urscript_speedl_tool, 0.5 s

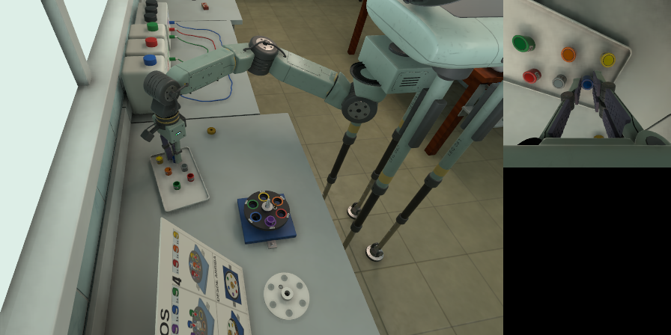R -200 690 654, 0 100 0, -71 0 70, 20. Base. Camera 1541, 4 75 66, 100 -6 0

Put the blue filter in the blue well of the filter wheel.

speedl(in_tool([-0.002, -0.049, -0.068, 0.00, 0.00, 0.00]), a=5)
rq_move(224)
set_base([0.000, 0.000, 0.000])
